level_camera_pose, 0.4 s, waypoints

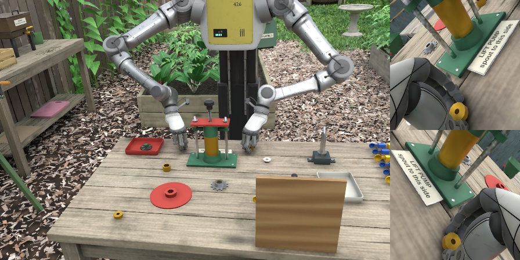R -112 738 1341, 0 100 0, 29 0 -96, 23, tips 15 29 134, 26 67 135, 6 69 135, -11 44 71. L 184 738 1289, 0 100 -1, 60 1 80, 25, tips 15 -28 134, 26 -71 135, 6 -69 135, -11 -43 71. Base. Camera 754, -3 44 90, 100 7 0
R472685585500600500529500404023t500500500i500500500m500500500r500500500 L546684572500600499560501580025t500500500i500500500m500500500r500500500 B500500500

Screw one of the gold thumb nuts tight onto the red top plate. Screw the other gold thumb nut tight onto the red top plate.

R472682585500600500529500404006t502521494i498489496m500490496r500500495 L546682572500600499560501580007t501486497i499507499m500505498r500500497
